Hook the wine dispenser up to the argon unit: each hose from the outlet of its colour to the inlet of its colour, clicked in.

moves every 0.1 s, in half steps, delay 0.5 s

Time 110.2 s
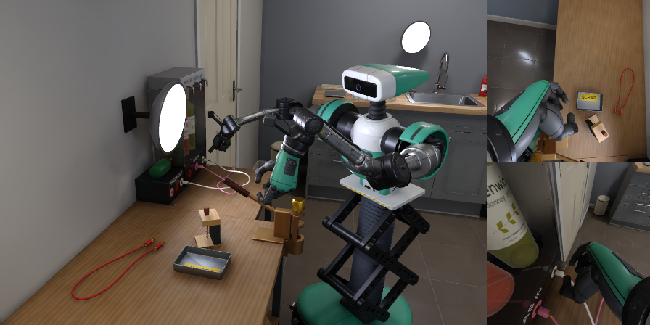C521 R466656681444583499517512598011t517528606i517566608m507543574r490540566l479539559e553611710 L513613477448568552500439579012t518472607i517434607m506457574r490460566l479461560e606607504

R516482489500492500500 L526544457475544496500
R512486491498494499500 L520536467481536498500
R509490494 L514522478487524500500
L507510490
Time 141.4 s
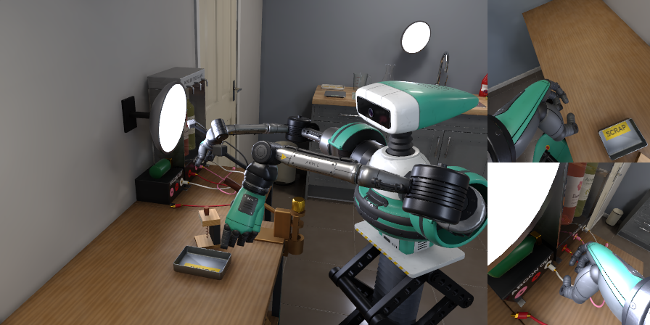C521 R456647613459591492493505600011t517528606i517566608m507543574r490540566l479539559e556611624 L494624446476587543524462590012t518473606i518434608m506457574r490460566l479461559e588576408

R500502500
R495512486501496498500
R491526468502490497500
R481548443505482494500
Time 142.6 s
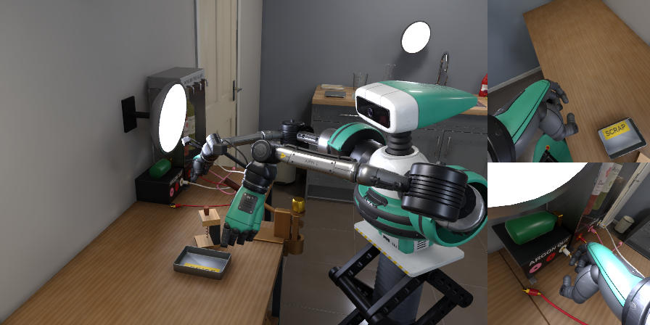C521 R451662596466594490474501597011t517528606i517566608m507543574r490540566l479539559e547617617 L494624446476587543524463590012t518473606i518434608m506457574r490460566l479461559e588576408

hold
hold
hold
R498500499
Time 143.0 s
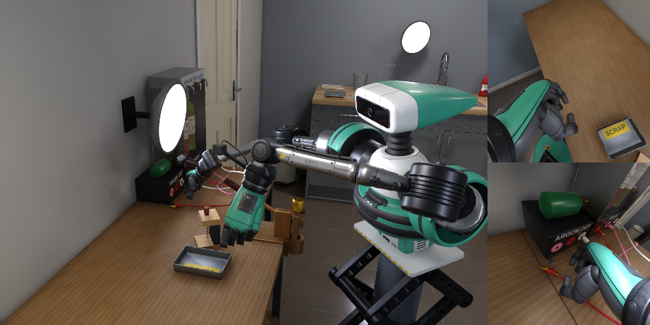C521 R448670587470595489465500594011t517528606i517566608m507543574r490540566l479539559e544619614 L494624446476587543524463590012t518473606i518434608m506457574r490460566l479461559e588576408

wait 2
R500498500
hold
R498500499
R488510499
R476520495500498500500
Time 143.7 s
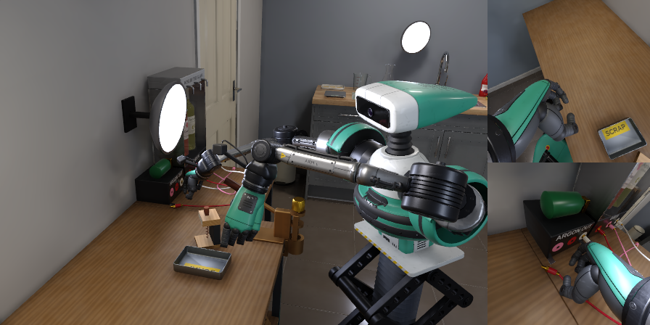C521 R448670587470595489465500594011t517528606i517566608m507543574r490540566l479539559e544619614 L494624446476587543524463590012t518473606i518434608m506457574r490460566l479461559e588576408

R466532492
R463538492
R474538495
R488530496
R497520498502500501500
R498512499
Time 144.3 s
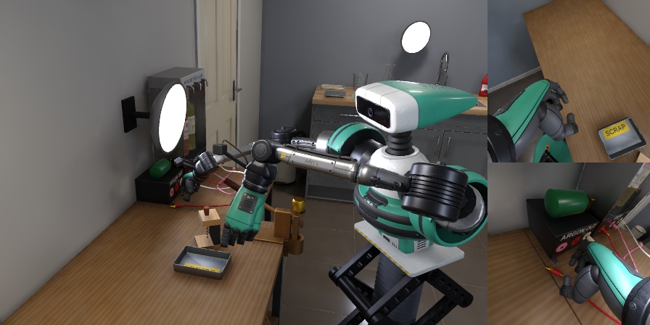C521 R444673586470595488465501593011t517528606i517566608m507543574r490540566l479539559e541620611 L494624446476587543524463590012t518473606i518434608m506457574r490460566l479461559e588576408

R500506500
hold
hold
hold
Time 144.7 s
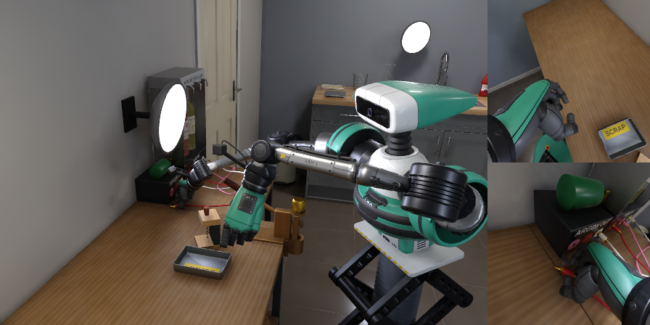C521 R440680585470595488465500594011t517528606i517566608m507543574r490540566l479539559e539623607 L494624446476587543524463590012t518473606i518434608m506457574r490460566l479461559e588576408

hold
R502500501
hold
hold
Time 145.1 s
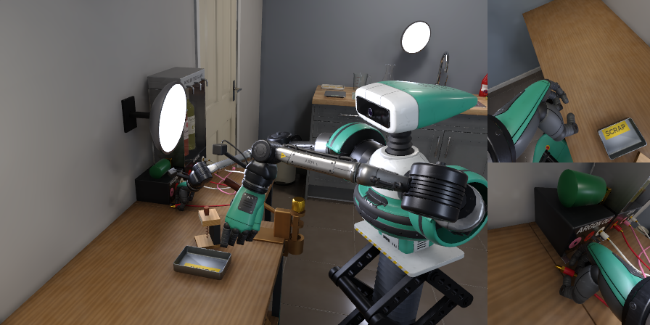C521 R440681585470595489464500593011t517528606i517566608m507543574r490540566l479539559e539623607 L494624446476587543524463590012t518473606i518434608m506457574r490460566l479461559e588576408

Rt500499501
hold
Rt500502500i500497500
Rt500505500i500495500
hold
Ri501495500
Rt500502500i501495500
Ri501495500
Rt500503498i500496498m500500499
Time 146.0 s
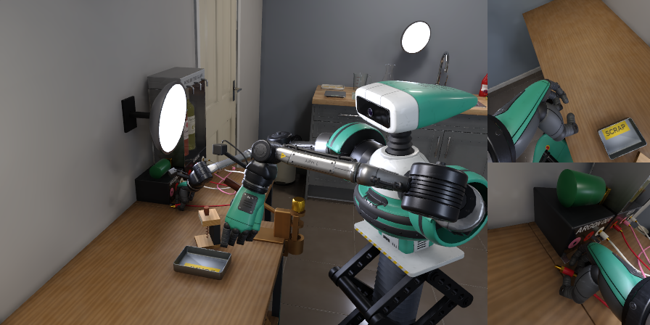C521 R440681585470595489464500593010t517529606i518565608m507543574r490540566l479539559e539623607 L494624446476587543524463590012t518473606i518434608m506457574r490460566l479461559e588576408

Rt502515492i503486491m500500497r500501498l500500498
Rt503524484i505478483r500500497
Rt503520488i504482487m500500497r500500497l501500497
Rt502517491i503484491m500500497r500500497
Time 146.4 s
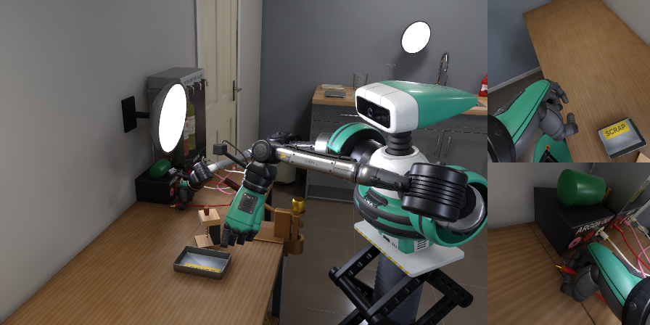C521 R440681585470595489464500593003t518533606i519559608m507543574r490540566l479539559e539623607 L494624446476587543524463590012t518473606i518434608m506457574r490460566l479461559e588576408

R500494500t501513494i502487494m500500497r500500497l501501498
R500488500i502487493m500500497r500500497l500500498
R503476500m500500497r500500497l500500498
R507466500500502500500
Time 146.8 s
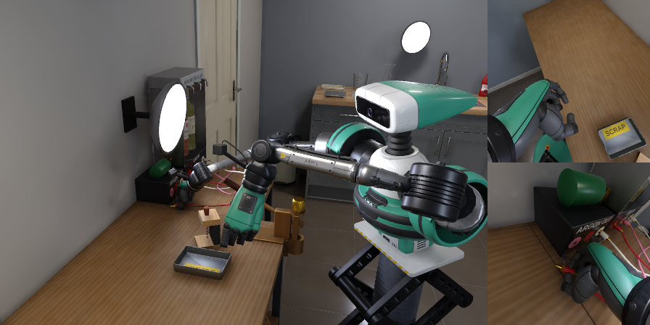C521 R440681585470595489464500593000t518535605i519557607m507543572r490540564l479540557e539623607 L494624446476587543524463590012t518473606i518434608m506457574r490460566l479461559e588576408

R524460505500510500500t503513493m500500497r500501497l500501498
R541462509500520500500
R554472518504530498500t503515491i501485490m500501498l500501498
R555484527510538497500t503518489i502482488m500501498r500501499
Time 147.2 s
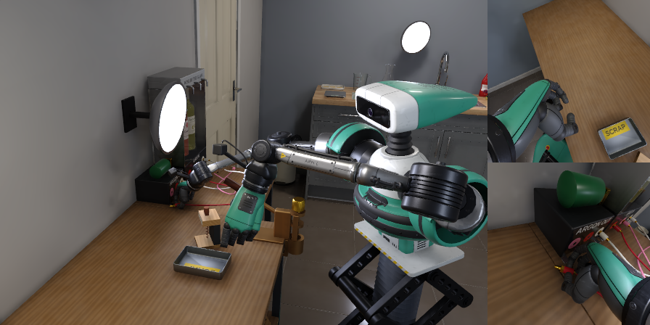C521 R440679585470595489464500593000t517535606i521557608m507543568r490540560l479540554e539623608 L494624446476587543524463590012t518473606i518434608m506457574r490460566l479461559e588576408

R544496538518544496500t504520487i503480486l500501499
R529504545524546495500t504523485i504478484m500501499r499501499
R518508549525546494500t504525482i505476481r499501499
R512506547524544495500t504528480i506475479r499502499
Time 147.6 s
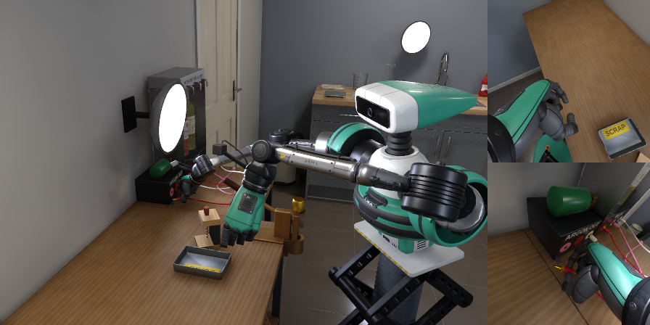C521 R446672587469595492473499596000t517535606i520557608m507543564r490541557l479541552e541620611 L494624446476587543524463590012t518473606i518434608m506457574r490460566l479461559e588576408

R509504537519534495500t504526481i506475480e474498468
R507502523512522497500t503522485i505478484m500500499r500501499
R503500512507510498500t502518489i504481487l500500499
Rt502514492i503485491m500501498r500501498
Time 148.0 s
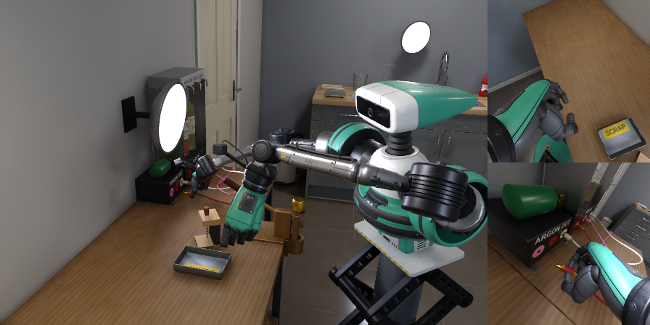C521 R454671596471595513503487599001t518535606i519557607m507545563r490542556l478542551e539622608 L494624446476587543524463590012t518473606i518434608m506457574r490460566l479461559e588576408

R502500501t502512493i503487492m500500499r500501499
Rm500500501
hold
R499500502t501513493r500499501l501500501
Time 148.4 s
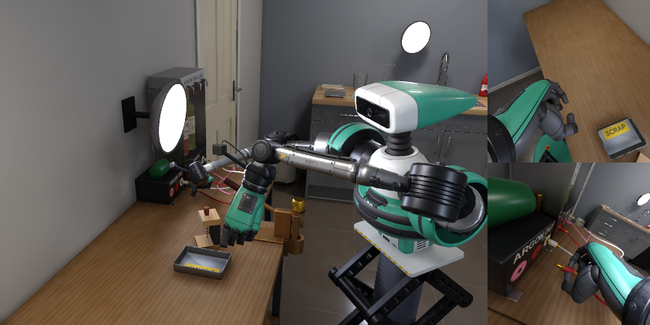C521 R456672603478593529523476594001t518535606i519557608m507545562r490543556l478542551e535622603 L494624446476587543524463590012t518473606i518434608m506457574r490460566l479461559e588576408

R490498503
R481496505e489494484
R466494509498500499500e481486473
R457492513
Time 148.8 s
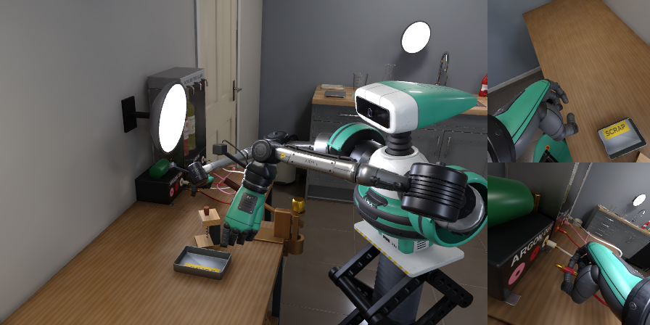C521 R456673603479593529523475594001t519535606i518557608m507545562r490544555l478542550e535622603 L494624446476587543524463590012t518473606i518434608m506457574r490460566l479461559e588576408

R460494512500500497500t501515492i503485490
R468496509t502518490i504483488
R479496504t502520488i504480486
R485496503t502517491i503484489r500501499
